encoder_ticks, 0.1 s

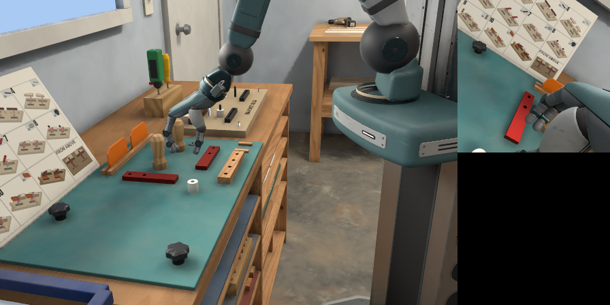R joints 21 22 138 -18 16, 491 -133 897, 9 14 -99, 83 -55 0, 38, tips 15 21 124, 24 74 125, 7 74 125. Torso joints 638. Base. Camera 612 814 1284, -21 -90 -39, -97 24 -3
2283,2294,3622,1838,2233,38,15,21,124,24,74,125,7,74,125,638,0,0,2048

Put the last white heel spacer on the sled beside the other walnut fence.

2237,2337,3641,1775,2236,38,15,21,124,24,74,125,7,74,125,638,0,0,2048
